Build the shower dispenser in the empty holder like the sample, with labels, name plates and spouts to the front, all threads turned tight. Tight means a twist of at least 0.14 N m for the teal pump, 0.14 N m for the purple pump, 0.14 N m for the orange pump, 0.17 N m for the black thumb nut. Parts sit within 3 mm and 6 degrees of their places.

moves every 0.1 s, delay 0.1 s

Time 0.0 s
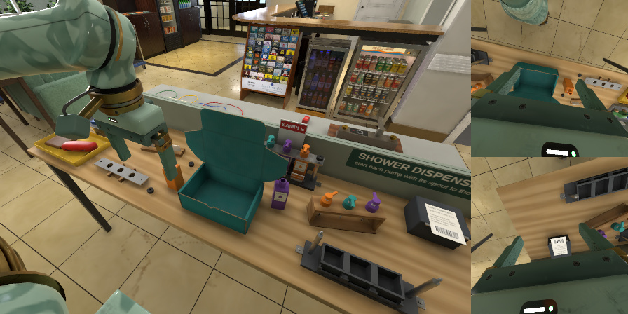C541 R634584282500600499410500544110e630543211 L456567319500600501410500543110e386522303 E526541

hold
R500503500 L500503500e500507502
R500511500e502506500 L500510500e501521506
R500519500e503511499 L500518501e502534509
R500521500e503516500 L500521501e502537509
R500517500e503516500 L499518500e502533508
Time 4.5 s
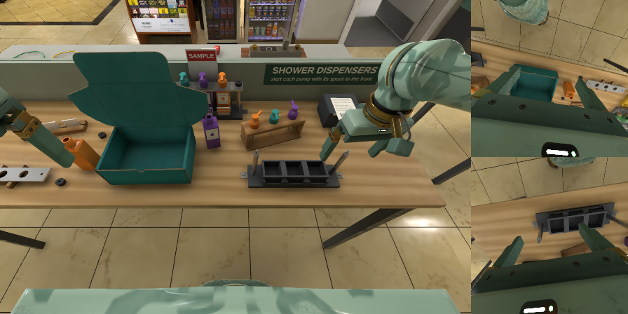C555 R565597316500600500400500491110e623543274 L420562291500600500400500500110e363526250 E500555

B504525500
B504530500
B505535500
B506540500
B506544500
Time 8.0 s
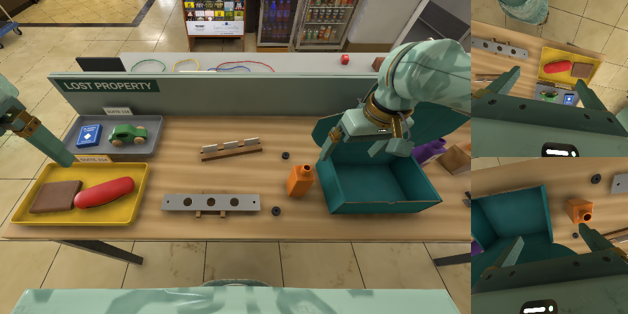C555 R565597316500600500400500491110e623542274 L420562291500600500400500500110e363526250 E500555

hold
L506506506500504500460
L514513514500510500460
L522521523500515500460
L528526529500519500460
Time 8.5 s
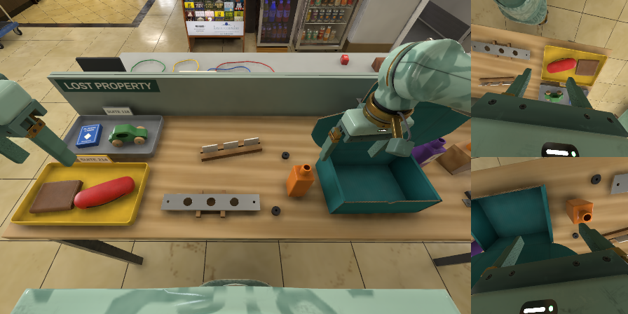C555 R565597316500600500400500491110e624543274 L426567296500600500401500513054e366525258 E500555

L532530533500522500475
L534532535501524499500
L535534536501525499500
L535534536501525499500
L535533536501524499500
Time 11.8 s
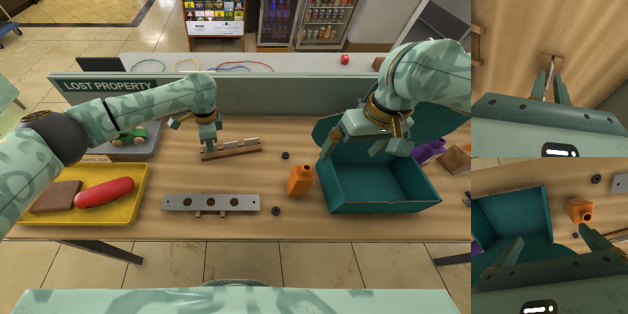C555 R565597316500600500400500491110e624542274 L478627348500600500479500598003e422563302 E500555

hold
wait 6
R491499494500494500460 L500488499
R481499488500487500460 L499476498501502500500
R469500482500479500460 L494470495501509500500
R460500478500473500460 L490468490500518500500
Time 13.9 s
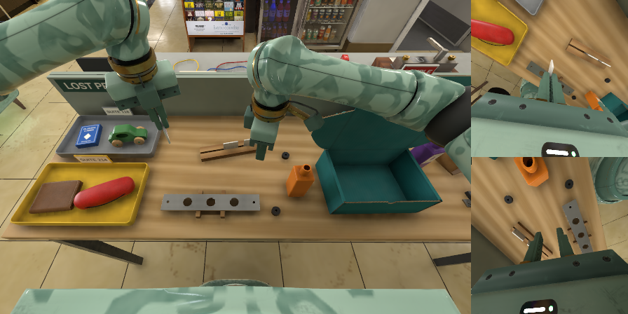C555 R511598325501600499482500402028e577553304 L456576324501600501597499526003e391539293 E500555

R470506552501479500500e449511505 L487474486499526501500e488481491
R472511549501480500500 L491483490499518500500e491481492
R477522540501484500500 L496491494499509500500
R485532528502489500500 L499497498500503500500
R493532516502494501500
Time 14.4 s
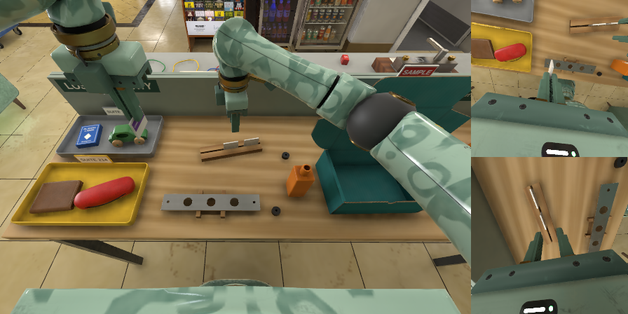C555 R496606349501600498517498401028e550559305 L451566319500600500600500491003e388533290 E500555

R499526507502498501500
R502515503
hold
L500499499
hold
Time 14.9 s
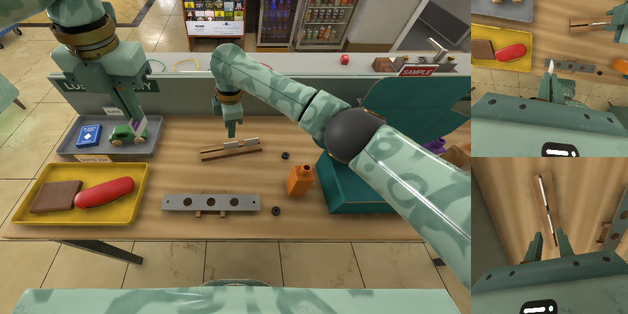C555 R495615352500600500521500402028e548562303 L451566319500600500600500491003e387533290 E500555

hold
hold
hold
R501509498
R501519497
R501525497
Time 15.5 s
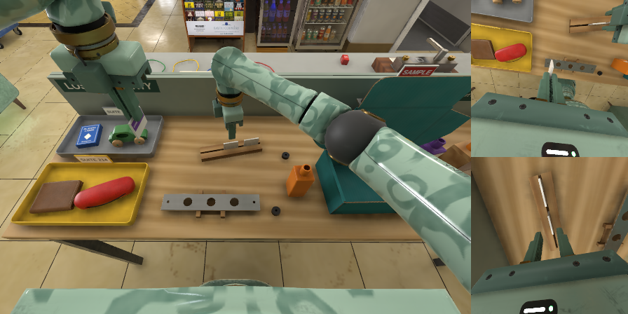C555 R495619351500600500521500402028e549565303 L451566319500600500600500491003e387533290 E500555

R500524498500499500500
R500520499
R500514499
R500507499
hold
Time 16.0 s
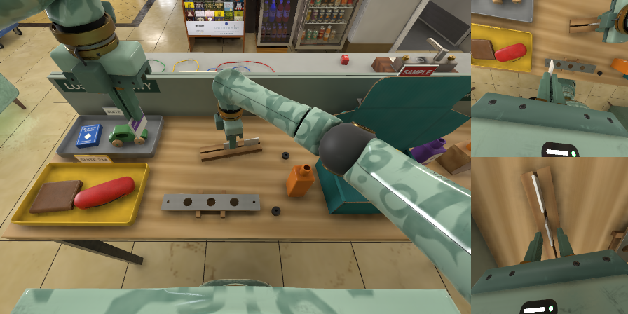C555 R495628351500600500521500402028e547568301 L451566319500600500600500491003e387533290 E500555

hold
R500499500500500500472
hold
hold
hold
hold
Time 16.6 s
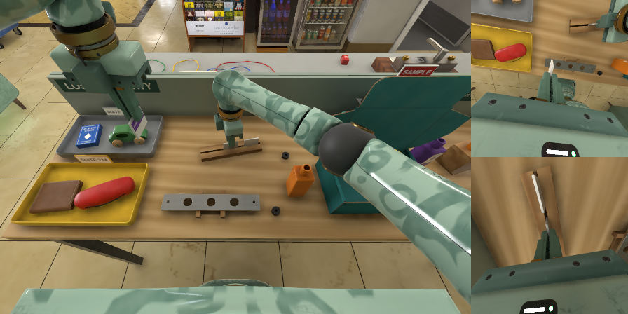C555 R495628351500600500521500402003e547568301 L451566319500600500600500491003e387533290 E500555

hold
R500487500
R500475499
R500472499
R501475499
R503477498500499500500
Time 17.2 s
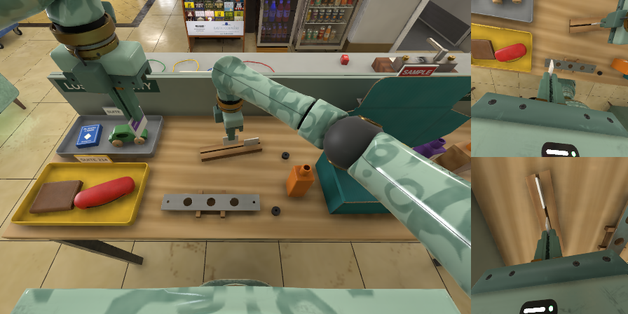C555 R495618351500600500521500402003e549565303 L451566319500600500600500491003e387533290 E500555

R506478496500497500500
R514471490500492500500
R524462485500486500500
R531457480499482499500
R535454477499480499500
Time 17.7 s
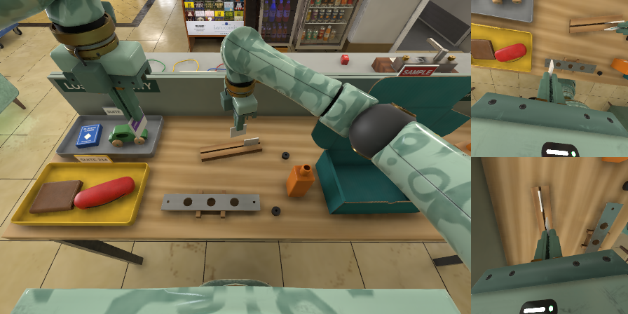C555 R504600345500600501539501408003e564559305 L451566319500600500600500491003e387533290 E500555

R537453476499479499500
R537452476499478499500
R539454476499477499500
R541457475499475499500e544465490
R546463475499473499500e547464484
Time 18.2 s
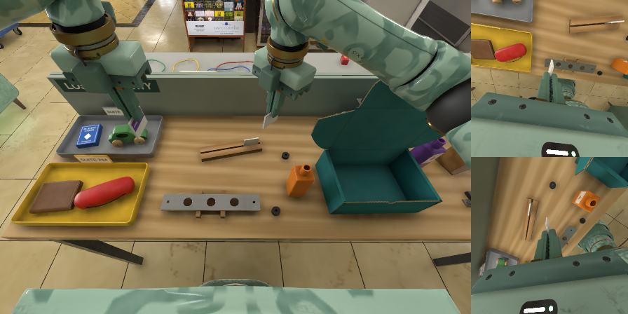C555 R525576333500600502573501432003e587543303 L451566319500600500600500491003e387533290 E500555

R551471475499470499500e551469476
R556481475499468499500e550479470
R558489476498466499500e550488464
R555495478499467499500e544493462
R550498481499470499500e539499462
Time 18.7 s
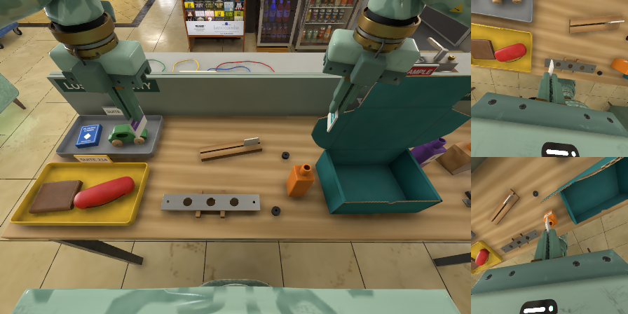C555 R553566320500600501599500483003e613533286 L451566319500600500600500491003e387533290 E500555

R539499486499477499500e527499470
R527500490499485499500e518500478
R513500495500492500500e509500488
R504500498500497500500
hold
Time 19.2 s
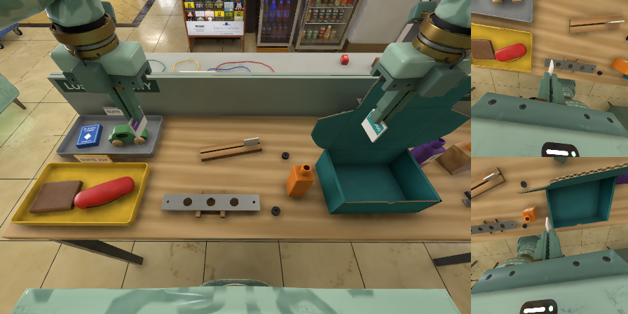C555 R566567316500600500600500509003e622534276 L451566319500600500600500491003e387533290 E500555

hold
hold
B500498500
B500494500
B500489500
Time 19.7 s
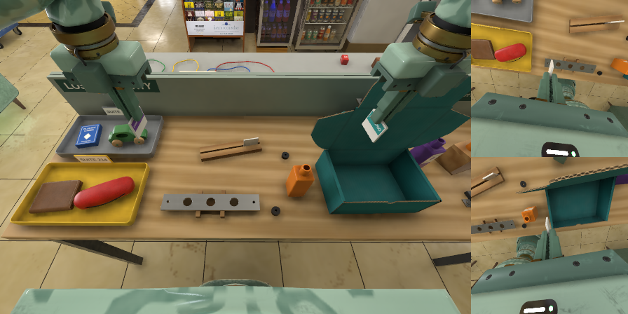C555 R566566316500600500600500508003e623533276 L451566319500600500600500491003e388533290 E500555

B500485500
B500480500
B500476500
B500472499
B500468499
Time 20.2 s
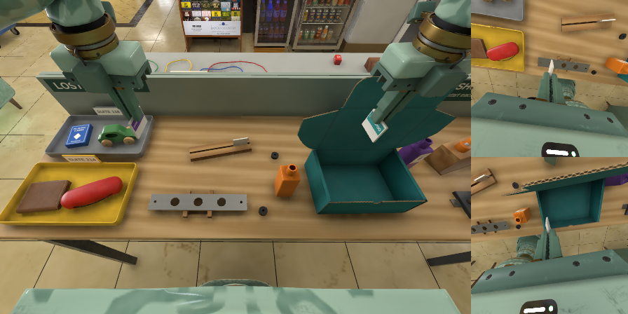C555 R566566316500600500600500508003e622533276 L451566319500600500600500491003e388533290 E500555

B500464500
B500461500
B500458499
B499454499
B499451500
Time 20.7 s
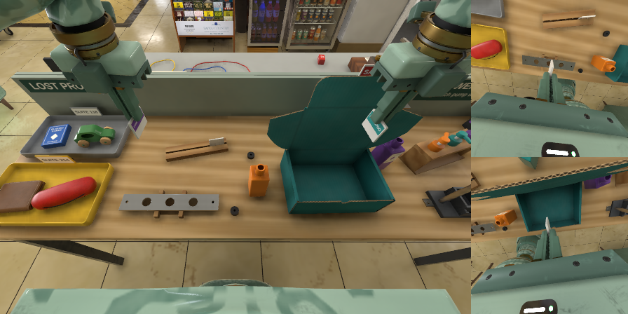C555 R566566316500600500600500508003e622533276 L451566319500600500600500491003e388533290 E500555

B500448500
B500446499
B500444499
B500442499
B500440499
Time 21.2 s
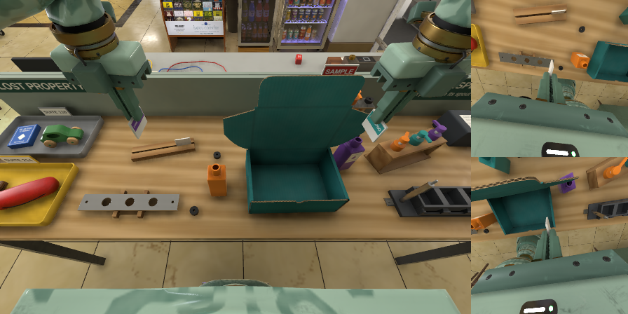C555 R566566316500600500600500508003e622534276 L451566319500600500600500491003e388533290 E500555

B499439499
B499438500
B500437500
B500437499
B500437499
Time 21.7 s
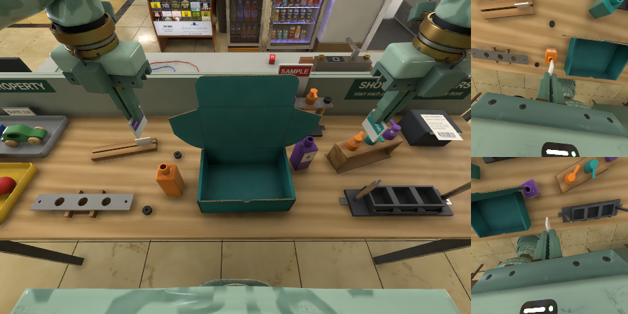C555 R566567316500600500600500508003e622533276 L451566319500600500600500491003e387533290 E500555

B500437499
B500438499
B499439499
B500441500
B500442500
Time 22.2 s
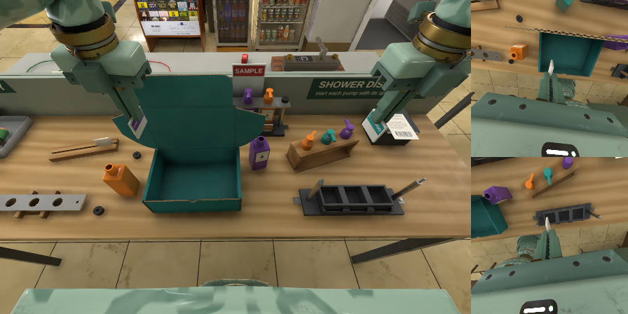C555 R566567316500600500600500508003e622534276 L451566319500600500600500491003e387533290 E500555

B500444499
B499446499
B500449499
B500451499
B500454500
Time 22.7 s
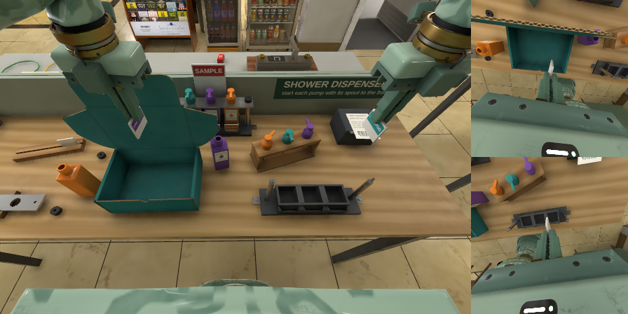C555 R566566316500600500600500508003e622534276 L451566319500600500600500491003e387533290 E500555

B500457500
B500461499
B499465499
B499469500
B500472500
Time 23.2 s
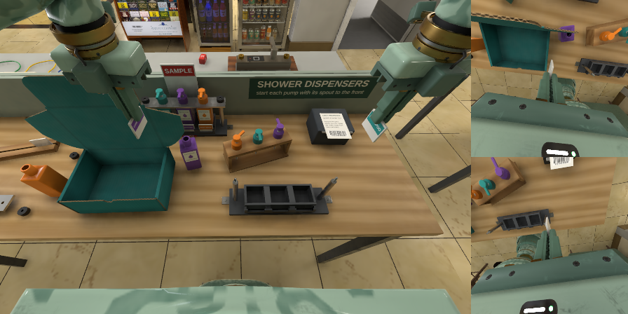C555 R566567316500600500600500508003e622534276 L451566319500600500600500491003e387533290 E500555

B500476500
B500481500
B500485500
B500490500
B500494500
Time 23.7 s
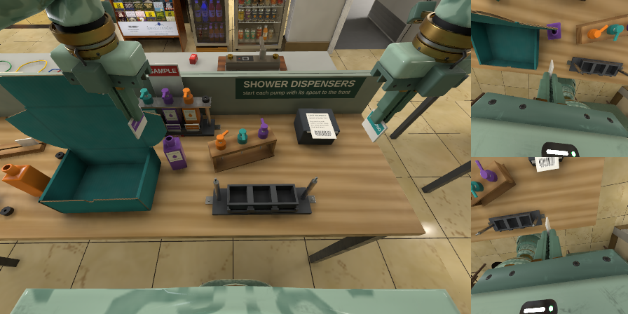C555 R566567316500600500600500508003e622534276 L451566319500600500600500491003e387533290 E500555

hold
hold
hold
L509504496501506500500
L520509493501514500500
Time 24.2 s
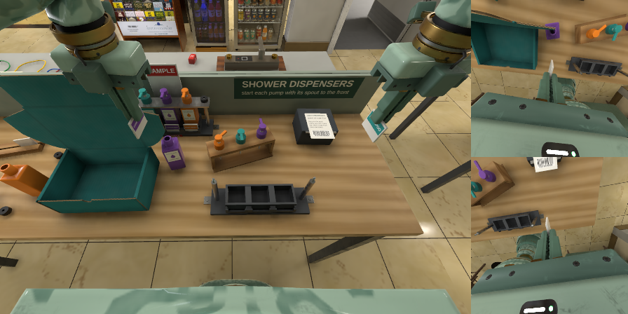C555 R566566316500600500600500508003e622534276 L452567318500600501599500488003e388533291 E500555

L532515490502522499500
L541520487503528499500
L548523484503532498500
L552524483503535497500
L554525483503536497500e546540515
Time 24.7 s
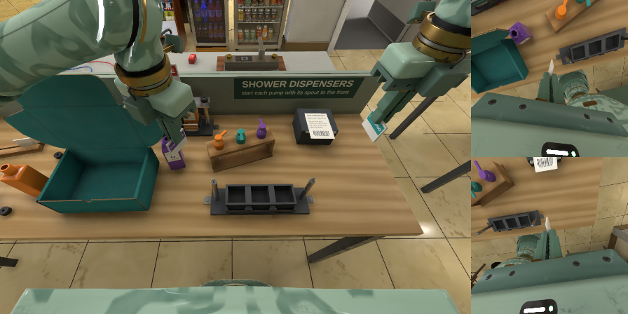C555 R566567316500600500600500508003e622533276 L474578311503600504580500439003e404546300 E500555

L554525482503536497500
L554525481502536496500e547536506
L554526481502536496500
L550531483502534496500
L544536485501530496500e538544485
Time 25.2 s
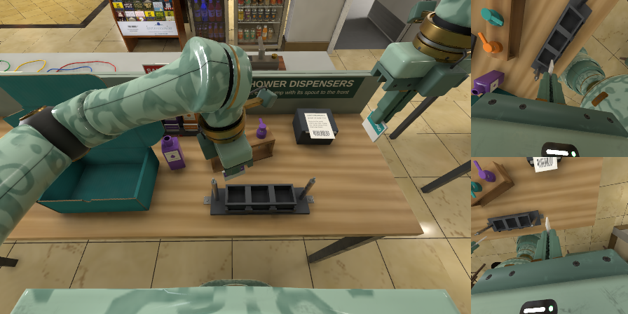C555 R566566316500600500600500508003e622533276 L503592302512599503525500403003e430567302 E500555

L532541488500522497500
L520543492501514498500
L509538496501507499500
L502529499
L499516500
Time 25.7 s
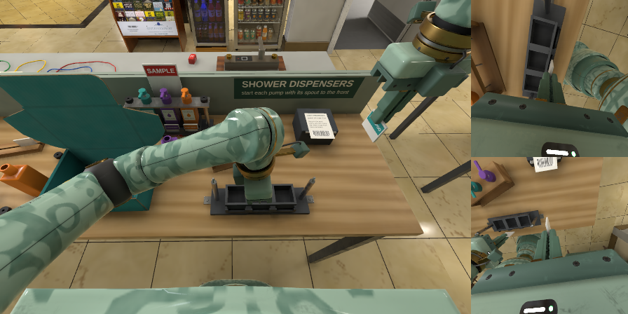C555 R566566316500600500600500508003e622533276 L513612298515599500501500400003e438586291 E500555

hold
hold
hold
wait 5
L504505499
L508510498
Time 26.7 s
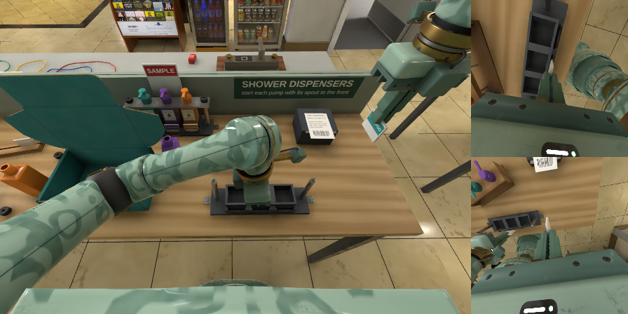C555 R566567316500600500600500508003e622533276 L513614298515599501502500400003e439588289 E500555

L506510498
L502508499
L500506500
L500505500
L499504500
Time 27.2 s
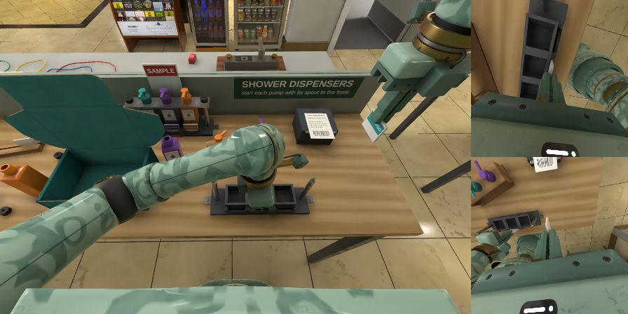C555 R566566316500600500600500508003e622533276 L515619298515599500502500400003e440591286 E500555

L498504500e500506494
L498504500
L499504500
L500504499500500504500
L502504499500500508500
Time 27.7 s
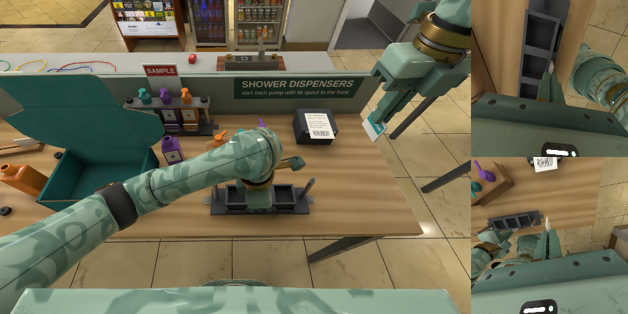C555 R566567316500600500600500508003e622533276 L515621298514599500502500400003e441592285 E500555

L503505500500500509500
L503506500499500508500
L501506499500500505500
L500505499500500502500
L500505499
